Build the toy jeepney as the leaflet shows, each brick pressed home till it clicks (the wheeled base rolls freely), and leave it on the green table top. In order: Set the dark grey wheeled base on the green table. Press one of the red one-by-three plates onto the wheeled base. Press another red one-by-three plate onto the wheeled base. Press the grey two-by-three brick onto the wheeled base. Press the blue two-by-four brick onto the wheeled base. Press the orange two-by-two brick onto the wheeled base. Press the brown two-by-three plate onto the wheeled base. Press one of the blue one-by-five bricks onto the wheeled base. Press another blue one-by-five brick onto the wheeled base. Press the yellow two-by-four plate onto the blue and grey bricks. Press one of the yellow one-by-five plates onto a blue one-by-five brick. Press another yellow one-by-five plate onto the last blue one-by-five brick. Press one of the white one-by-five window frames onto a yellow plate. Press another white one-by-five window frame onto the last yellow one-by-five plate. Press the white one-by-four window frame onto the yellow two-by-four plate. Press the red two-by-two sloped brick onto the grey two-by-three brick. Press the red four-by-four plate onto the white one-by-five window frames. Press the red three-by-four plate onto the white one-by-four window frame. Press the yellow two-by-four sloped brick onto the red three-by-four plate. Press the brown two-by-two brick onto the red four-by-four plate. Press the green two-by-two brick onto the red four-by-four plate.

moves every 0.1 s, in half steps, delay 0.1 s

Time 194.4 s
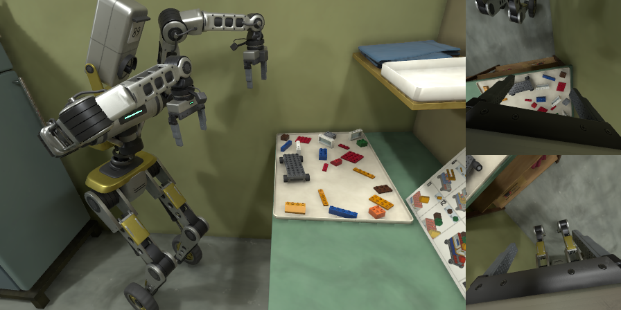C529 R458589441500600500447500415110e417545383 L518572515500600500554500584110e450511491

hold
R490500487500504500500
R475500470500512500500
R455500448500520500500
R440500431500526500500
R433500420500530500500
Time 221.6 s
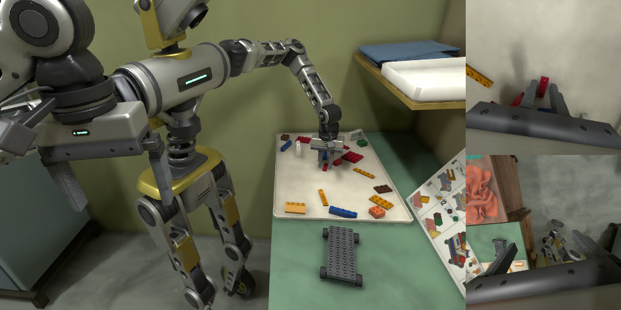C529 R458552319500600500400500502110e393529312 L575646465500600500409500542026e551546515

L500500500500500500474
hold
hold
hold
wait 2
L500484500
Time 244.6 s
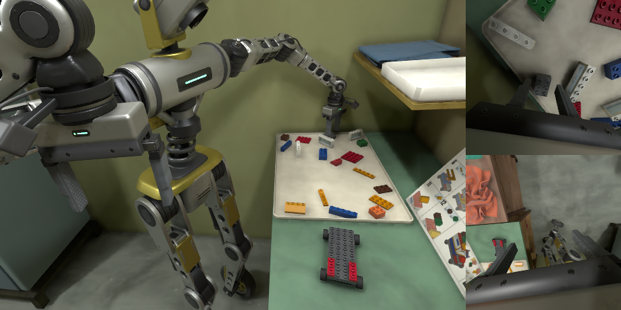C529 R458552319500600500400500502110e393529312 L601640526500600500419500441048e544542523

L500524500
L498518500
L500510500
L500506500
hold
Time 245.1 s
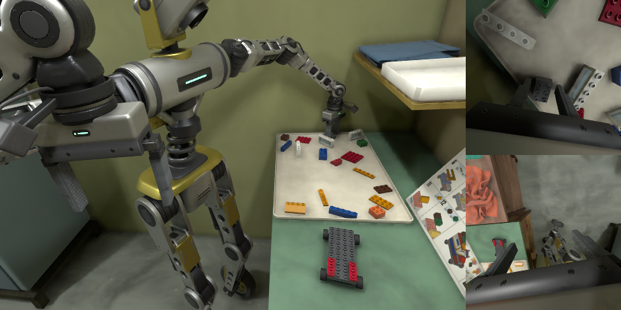C529 R458552319500600500400500502110e393529312 L602645526500600500420500440048e546544521

hold
L500500500500500500460
L500498500500500500460
L500500500500500500460
L500500500500498500490
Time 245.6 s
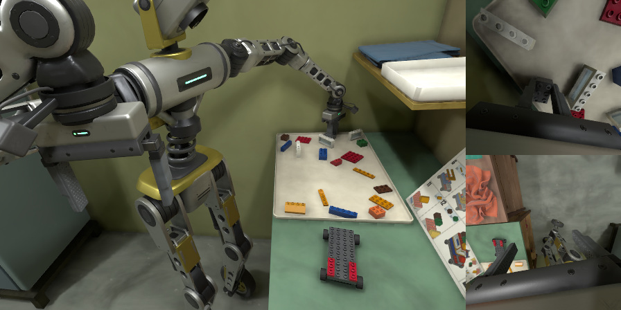C529 R458552319500600500400500502110e393529312 L602646526500600500420500440030e546545520

L500500500500500500490
L500500500500500500490
hold
hold
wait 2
L500484500
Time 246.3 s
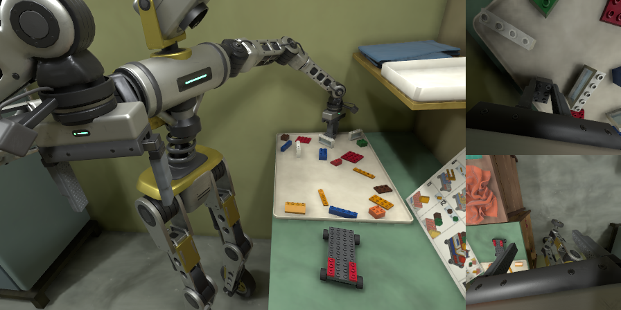C529 R458552319500600500400500502110e393529312 L602646526500600500421500439030e546545520

L500464498500502500500
L495442485500506500500
L491434463500512500500
L480450433500516502500
L471474408500516502500
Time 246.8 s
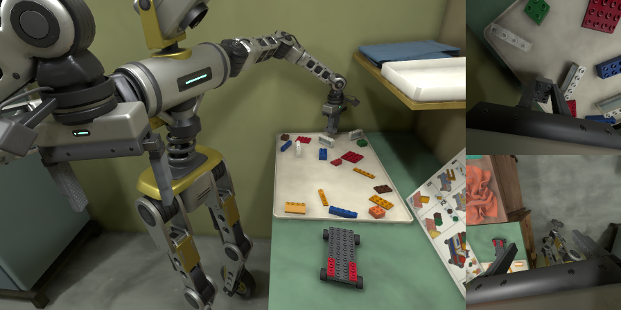C529 R458552319500600500400500502110e393529312 L601637524501600500419500442030e541538525

L469490394500516500500
L468496392500516500500
L468500390500516500500
L468500390498516500500
L468500392498516500500
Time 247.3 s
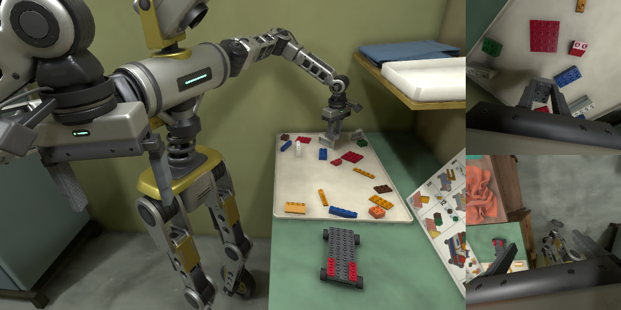C529 R458552319500600500400500502110e393529312 L593631498500600501411501455030e540537526

L466500393500516502500
L468498390500514500500
L468498392500514500500
L468498392498516500500e540524455
L468500392498516500500e542526447
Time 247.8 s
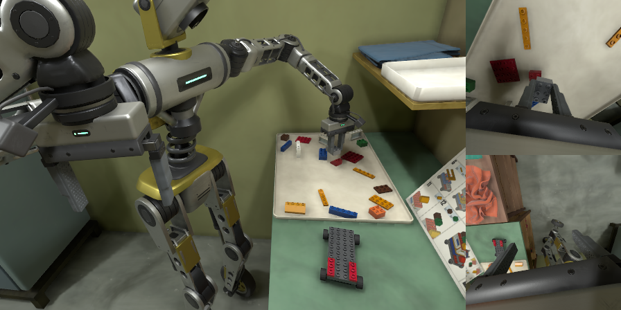C529 R458552319500600500400500502110e393529312 L584631466500600501405501469030e548543519

L470498392500516500500
L466500393500516502500
L468498392500516500500
L468498392500516500500
L468498392498516500500
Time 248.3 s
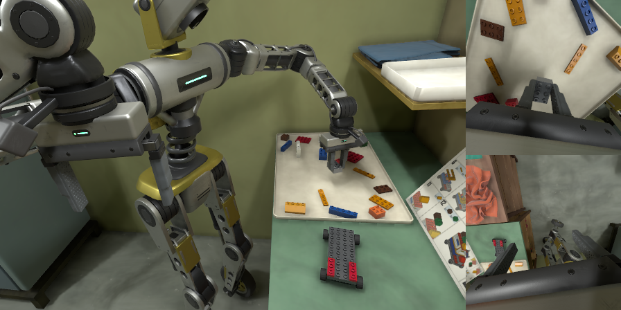C529 R458552319500600500400500502110e393529312 L575630437500600500401500484030e559551502

L468500392498516500500
L468500392500516500500
L468498392500516500500
L468498392500516500500
L468498392500516498500e503508393
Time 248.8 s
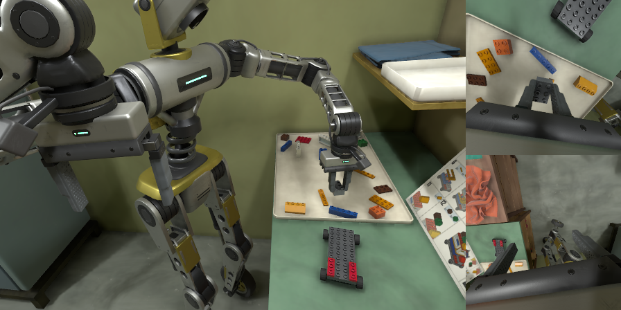C529 R458552319500600500400500502110e393529312 L567630411500600500400500497030e565558478

L468498392498516498500
L468498392498514500500
L468500392500514500500
L468498392500516500500
L468498392498516500500
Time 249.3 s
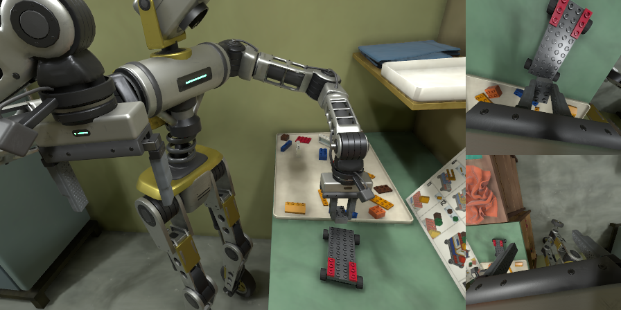C529 R458552319500600500400500502110e393529312 L559630381500600500401500512030e563561449

L469500394498516500500
L470508402498516498500
L475516413500516498500
L484522442500514498500
L492526469500512500500
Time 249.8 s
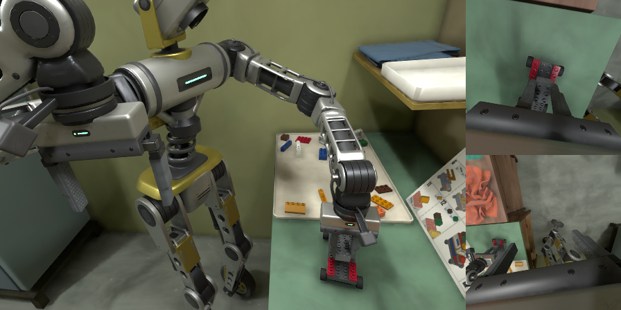C529 R458552319500600500400500502110e393529312 L550631352500600501404500528030e549561422

L498524488
L499516496498502500500
hold
hold
hold
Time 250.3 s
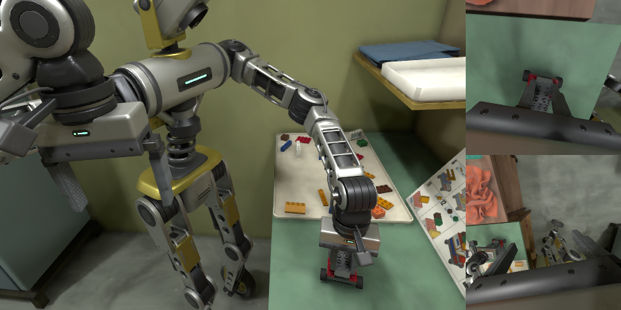C529 R458552319500600500400500502110e393529312 L549636347500600500406500533030e543563417

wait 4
L502502502
L502504502
L500506502
L498506500
L502504498
